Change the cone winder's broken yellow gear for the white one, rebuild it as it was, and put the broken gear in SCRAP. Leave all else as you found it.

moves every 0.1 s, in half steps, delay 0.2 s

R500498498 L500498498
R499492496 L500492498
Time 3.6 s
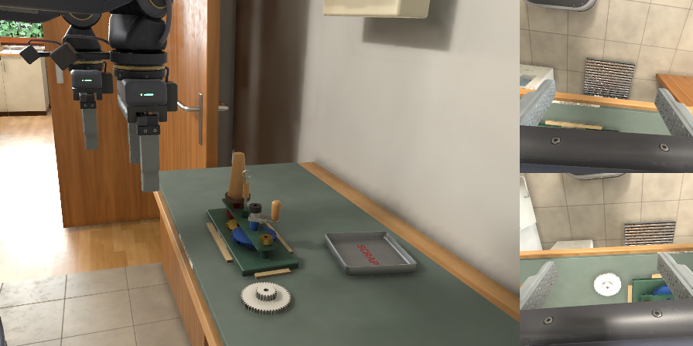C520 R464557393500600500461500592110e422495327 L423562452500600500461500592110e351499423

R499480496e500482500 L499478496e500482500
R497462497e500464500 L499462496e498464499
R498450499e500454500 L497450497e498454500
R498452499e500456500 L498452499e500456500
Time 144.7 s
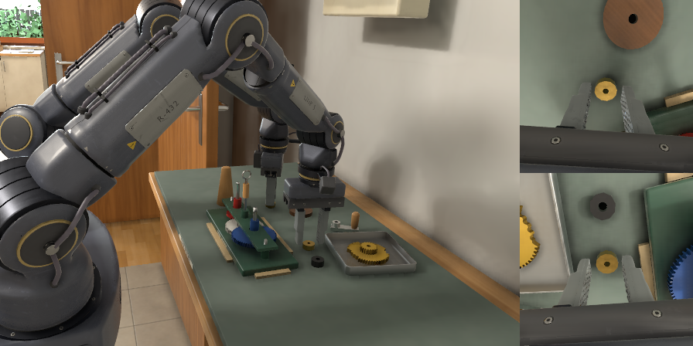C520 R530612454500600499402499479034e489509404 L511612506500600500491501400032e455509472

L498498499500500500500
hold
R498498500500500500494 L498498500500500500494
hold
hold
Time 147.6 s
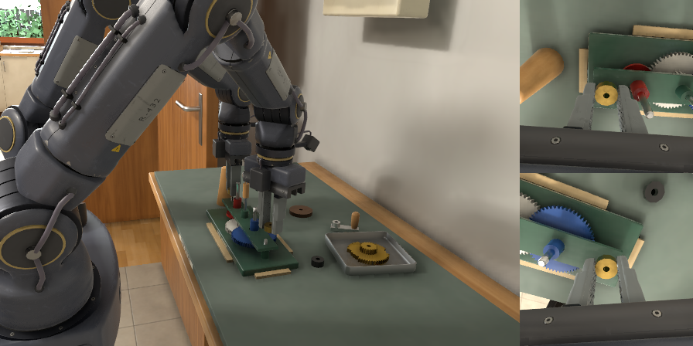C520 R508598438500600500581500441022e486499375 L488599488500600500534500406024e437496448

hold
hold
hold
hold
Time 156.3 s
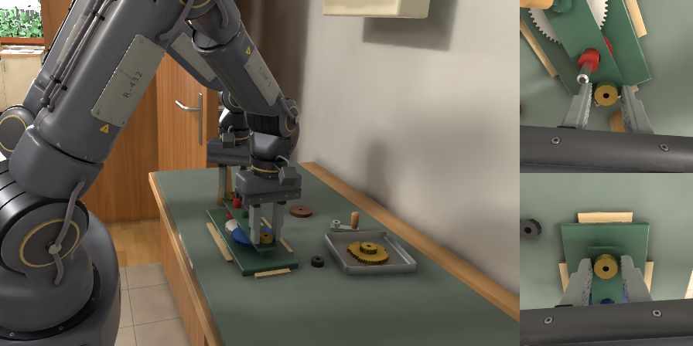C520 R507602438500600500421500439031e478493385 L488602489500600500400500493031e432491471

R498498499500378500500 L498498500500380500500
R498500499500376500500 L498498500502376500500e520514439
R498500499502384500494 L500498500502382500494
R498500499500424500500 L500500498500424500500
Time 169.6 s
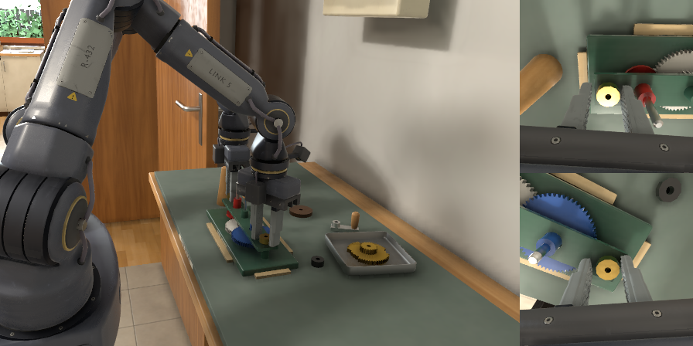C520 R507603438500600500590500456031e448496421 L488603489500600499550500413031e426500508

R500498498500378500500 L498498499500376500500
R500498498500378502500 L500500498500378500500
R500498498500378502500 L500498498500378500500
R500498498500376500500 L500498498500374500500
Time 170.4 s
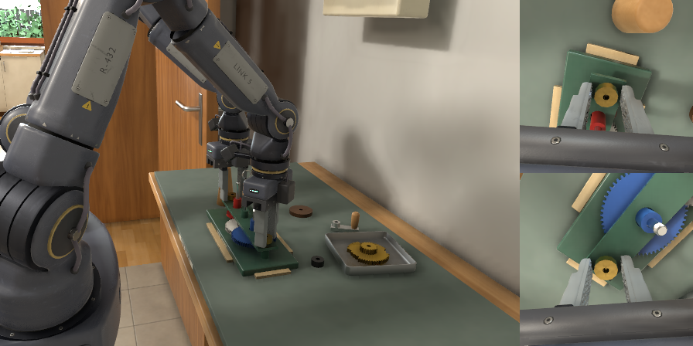C520 R507603438500600500524500597031e462490402 L488603489500600500574500567031e427494495

R498498499500376502500 L500500498500376500500
R498498499500376502500 L500498498500376500500
R500500498500378500500 L498498500500378500500
R500500498502378500500 L498500500500378500500
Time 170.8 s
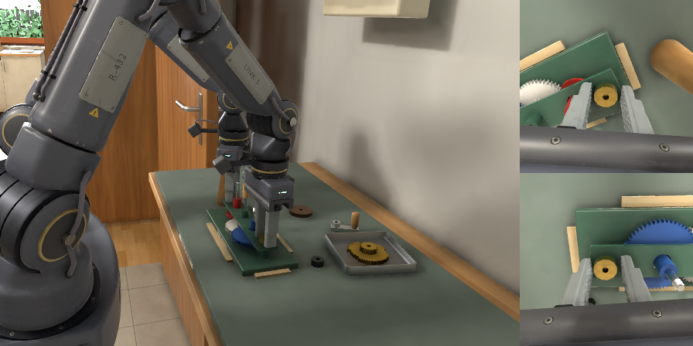C520 R507603438500600500439500579031e469490395 L488603489500600500493500600031e429492487

R498498499500374500500 L498500499500374500500
R498498499500378500500 L500498498500378500500e514498451
R498498500500378500500 L498498499500378500500
R498500499500376500500 L498498499500376500500
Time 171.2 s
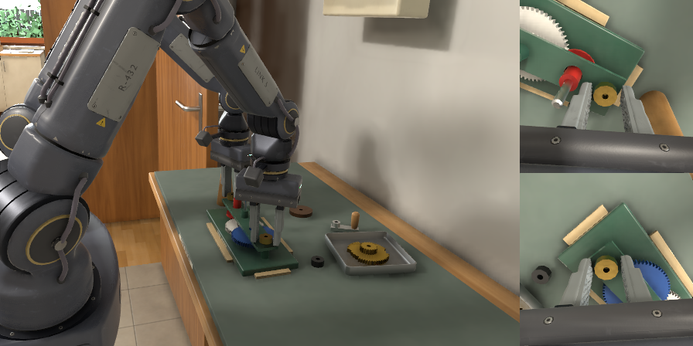C520 R507602438500600500400500502031e474492389 L488603489500600500418500558031e431491479

R498500499500376500500 L498498499500376500500
R498500499500374500500e522512480 L498500500500374500500
R500498500500376500500 L498500500500376500500
R498498500500374500500 L498498500500374500500
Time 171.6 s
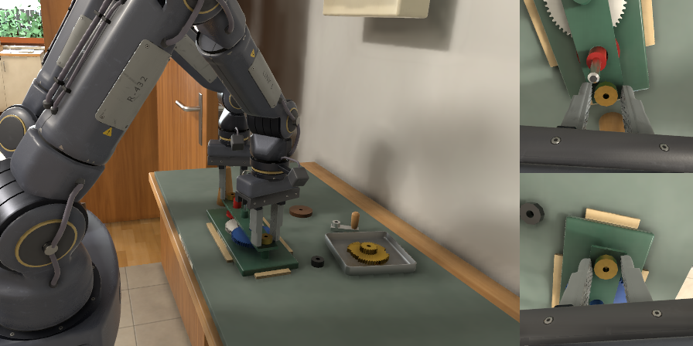C520 R507603438500600500436500424031e479494384 L488602489500600500404500472031e433491468

R498498499500374500500 L498498499500374500500
R498500499500384500494 L500498498500384500494
R498500500502426500500 L498500499500428500500
L498500500500472500500
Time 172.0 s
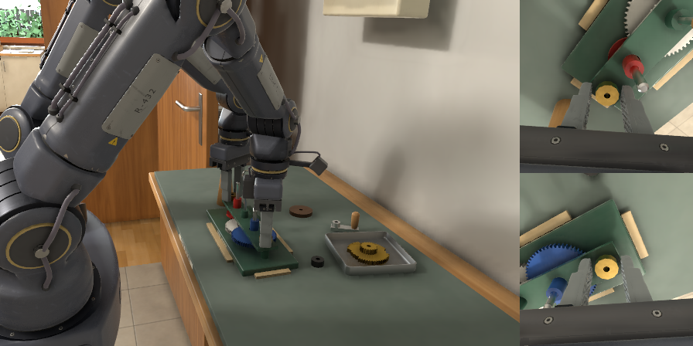C520 R507602438500600500520500402031e484497379 L488602489500600500462500407031e436494458

R498498500500496500500
R498498500500500500494 L498498500502500500494
R498498499500500500494
R498498499500500500494 L498498500500502500494
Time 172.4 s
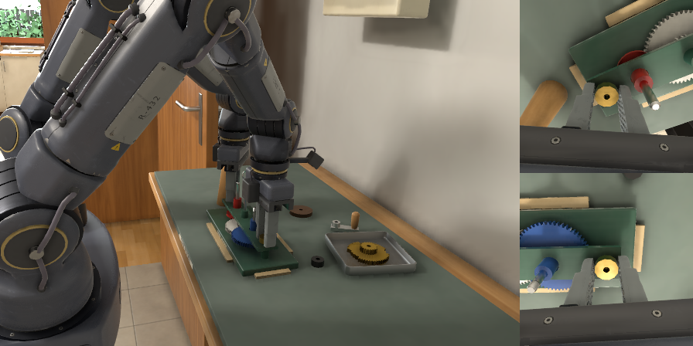C520 R507603438500600500541500409023e485498378 L488603489500600499484499401023e437494456

hold
R498498499500510500494 L498498500500508500500
R498498499500550500500 L498498500500550500500
R498498499500594500500 L498498500500594500500
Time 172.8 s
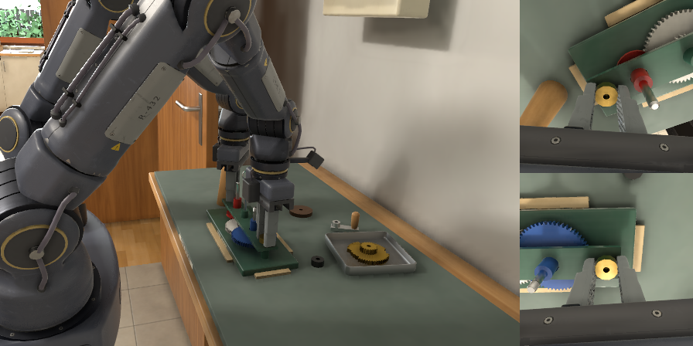C520 R507603438500600500541500409022e485498378 L488603489500600500483500402022e437494456

R498500500500618500500 L498498500500618500500
R498500500500624500500 L498498500500622500500
R498500500500624500500 L498498500500624500500
R498500500500622500500e474486529 L498498500500622500500
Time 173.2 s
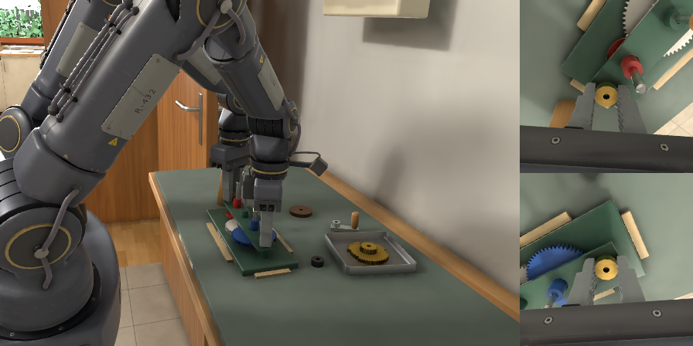C520 R507603438500600500474500403022e481495382 L488603489499600500425500434022e434492466

R498500499500626500500 L498498500498624500500
R498500499500624500500 L498498500498622500500
R498500499500626500500 L498498500500626500500
R498500500500622500500 L498498500500622500500
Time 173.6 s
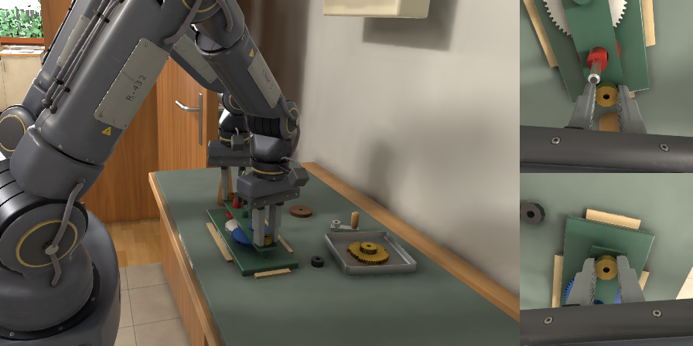C520 R507603438500600500408500460022e475492388 L488603489500600500402500518022e432491476

R498500500500622500500 L498498500500622500500
R498500500500622500500 L498498500500622500500
R498500500500622500500 L498498500500622500500
R498500500500622500500e468496537 L498498500500622500500
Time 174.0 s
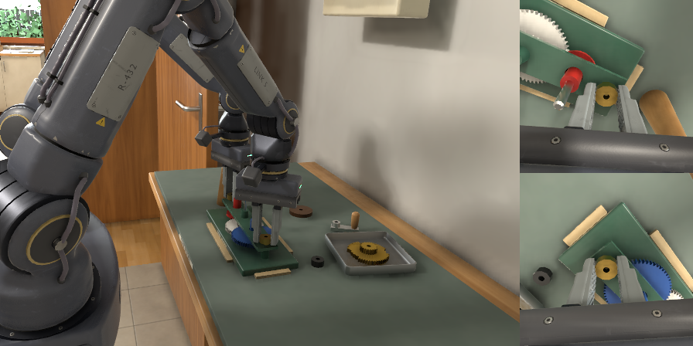C520 R507603438500600500412500547022e470491393 L488603489500600500453500588022e430492485

R498500500500622500500 L498498500500622500500
R498500500500626500500 L498498500500624500500
R498500499500624500500 L498498500500624500500
R498500499500624500500 L498498500500624500500
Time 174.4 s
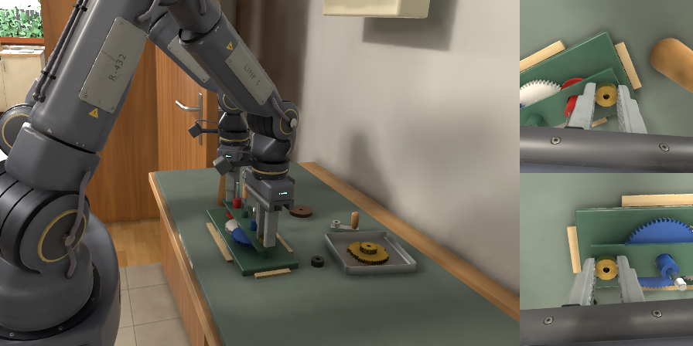C520 R507603438500600500481500598022e464490401 L488603489500600500538500592022e428494493

R498500499500624500500 L498500500500624500500
R498500500500624500500 L498500500500624500500
R498500500500622500500 L498500500500624500500
R498500500500624500500 L498500500500624500500
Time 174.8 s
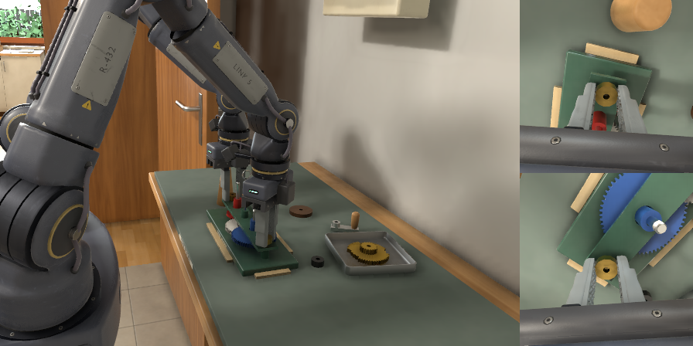C520 R507603438500600500565500576022e457491409 L488603489500600500596500527022e427496501

R498500499500622500500 L498500500500622500500
R498500499500626500500e461524556 L498500500500626500500
R498500499500624500500 L498500500500626500500
R498500499498622500500 L498500500500622500500e500514523
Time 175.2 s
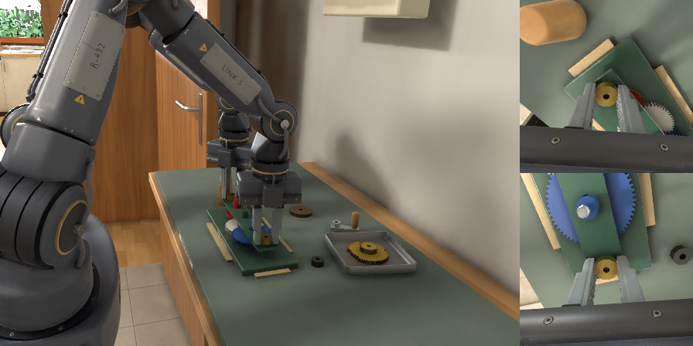C520 R507603438500600500600500496022e450494419 L488603489500600500581500442022e426500507

R498500499498624500500 L498500500500624500500
R498500500500614500500 L498500500500614500500
R498500500500574500500 L498500500500574500500
R498500499500532500500 L498500500500530500500
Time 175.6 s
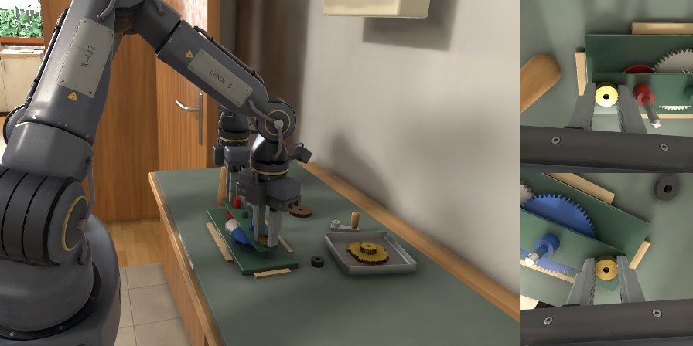C520 R507603438500600500561500421023e443500429 L488603489500600500506500400022e426503512

R496500499500508500504
hold
hold
hold
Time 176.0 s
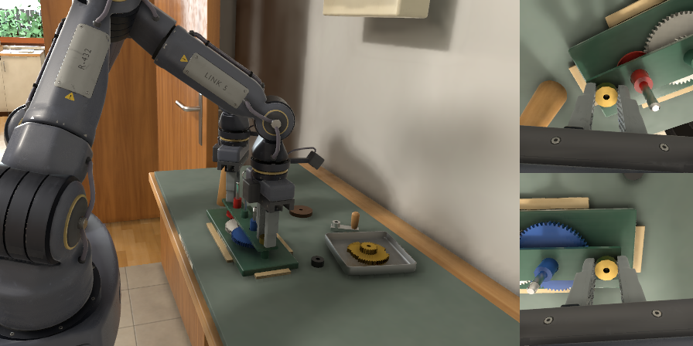C520 R508603438500600500541500409023e442501430 L488603489500600500484499401023e426504513

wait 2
L498500500502500500510
L498500500502500500509
hold
L496500499500500500500
L497498497500478500500
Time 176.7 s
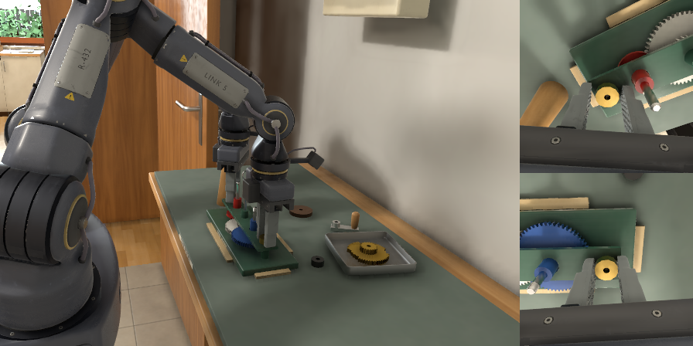C520 R508603438500600500541500409023e442501430 L488603489500600500484500401033e426503513

L498498499500436500500
L500498498500402500500
L498498499500392500500
L497498497500414500494
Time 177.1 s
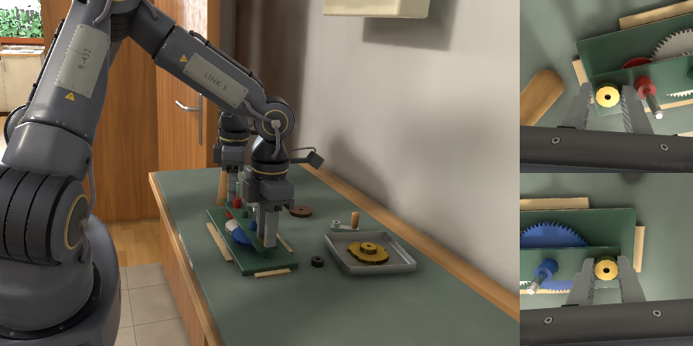C520 R508603438501600500541500409023e442501431 L488603489500600500523500403032e426502511

L497498497500458500500
L498498499500488500494
hold
L498500500500500500494
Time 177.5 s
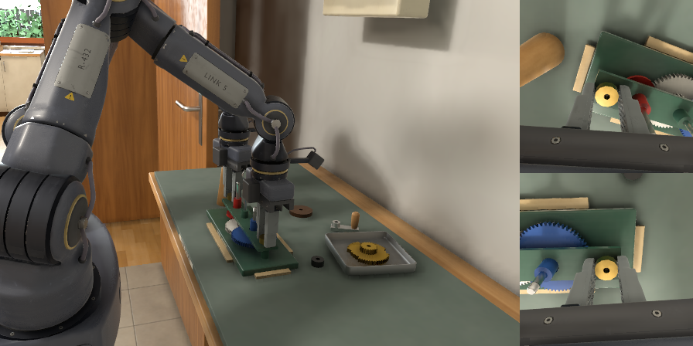C520 R508603438501600500541500409023e441502431 L488603489500600500558500419023e426500508

hold
L498500500500524500500
L498500500500568500500
L498500500500578500500
L498500500500548500500
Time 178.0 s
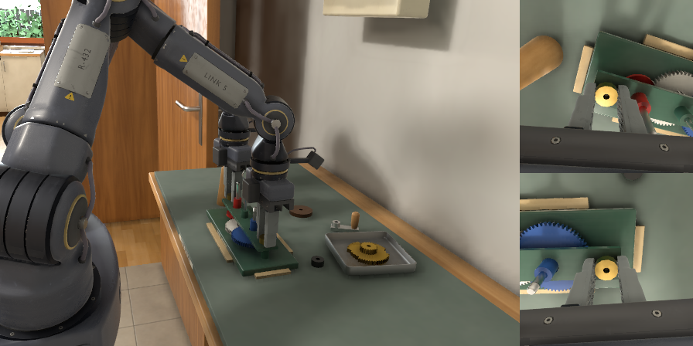C520 R508603438501600500541500409023e441502431 L488603489500600500541500409024e426501509

hold
hold
R496500499500500500511 L496500501502502500510
hold
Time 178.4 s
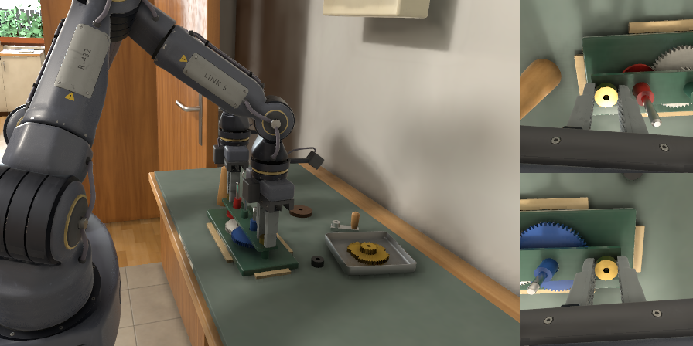C520 R508603438501600500541500409023e441502431 L488603489500600499522499402024e426502511

hold
hold
hold
L499498496
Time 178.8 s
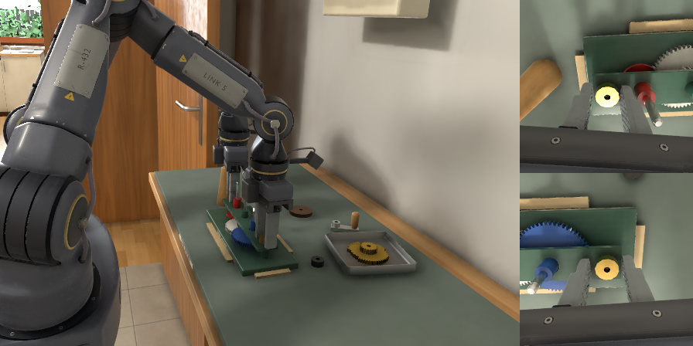C520 R507603438501600500541500409034e441502431 L488603489500600500522500402034e426502511

R500496498 L499494496
R500482498 L499478496
R499466496500494500500 L500458498
R500462492500464500500 L500432498
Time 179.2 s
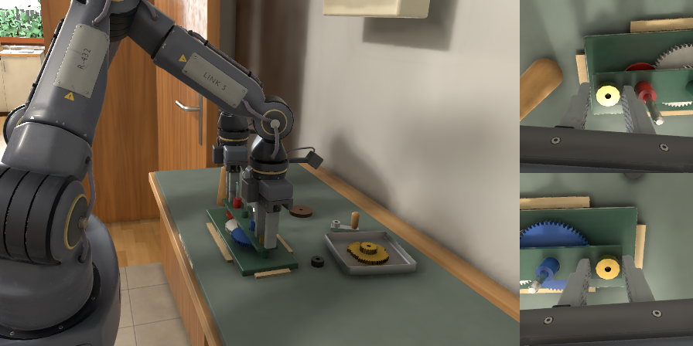C520 R507602438500600500541500409034e441501430 L488601489500600500521500402034e425501510

R505466486500432500500 L502420500500496500536
R506468482500414502500 L521438503500482500500
R507468480500412500500 L546474511500464500500
R509470477500412500500 L570506517499454502500
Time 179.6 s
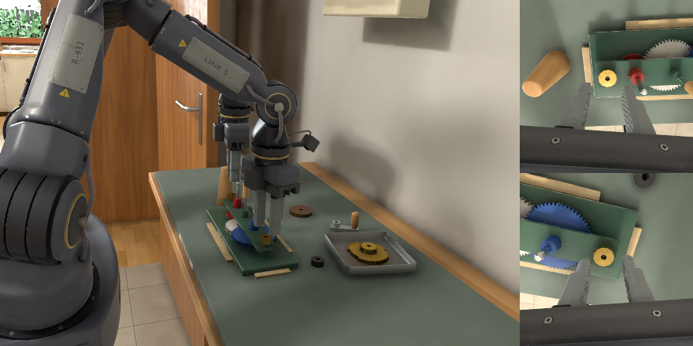C520 R508594436500600500574500433034e442495422 L490587489501600500526500404034e420497508

R509472477500412500500 L584524522500452500500
R508472475500412500500 L590536522500452500500
R506472476500410500500 L590542522502452500500
R506476476500410500500 L586546521502454500500
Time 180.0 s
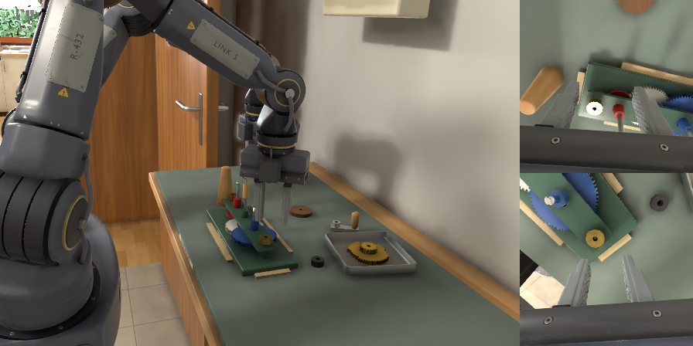C520 R510588431500600500600500490034e446488409 L507591494499600499557500418070e434505507

R507480478500412500500 L582548520501456498500
R505488480500412500500 L570548517500460498500
R502496485500420500500 L553546513500466498500
R500500492500450500500 L534538510501474498500
